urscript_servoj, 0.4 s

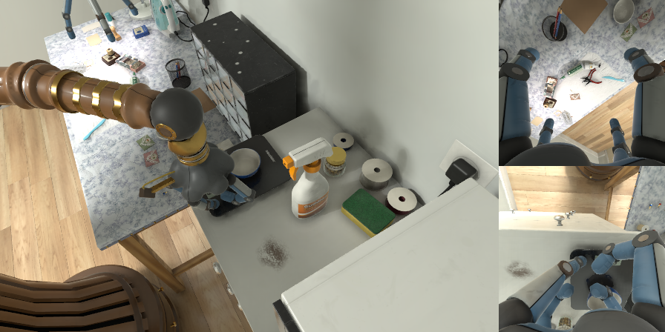R joints -59 83 94 108 98 89 84, 651 -157 40, 0 0 -100, 68 73 0, 15, tips 0 0 179, 34 0 133, 0 35 132, -34 0 132. L joints 79 83 -79 93 -97 101 -77, 614 622 138, 0 0 -100, 0 -100 0, 195, tips 0 110 179, 110 0 179, 0 -110 179, -110 0 179. Torso joints 370. Camera 614 -551 668, 19 56 -80, 87 -47 -12
servoj([-1.0350, 1.4510, 1.6383, 1.8770, 1.7127, 1.5467, 1.4732]) # right
rq_move(235) # right
set_thumb([0.000, 0.000, 0.179]) # right
set_index([0.034, 0.000, 0.133]) # right
set_middle([0.000, 0.035, 0.132]) # right
set_ring([-0.034, 0.000, 0.132]) # right
servoj([1.3787, 1.4413, -1.3775, 1.6318, -1.6926, 1.7687, -1.3425]) # left
rq_move(0) # left
set_thumb([0.000, 0.110, 0.179]) # left
set_index([0.110, 0.000, 0.179]) # left
set_middle([0.000, -0.110, 0.179]) # left
set_ring([-0.110, 0.000, 0.179]) # left
set_torso([0.370])

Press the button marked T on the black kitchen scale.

servoj([-1.0342, 1.4438, 1.6488, 1.8732, 1.7224, 1.5382, 1.4744]) # right
rq_move(236) # right
set_thumb([0.000, 0.000, 0.178]) # right
servoj([1.3779, 1.4413, -1.3777, 1.6309, -1.6927, 1.7686, -1.3427]) # left
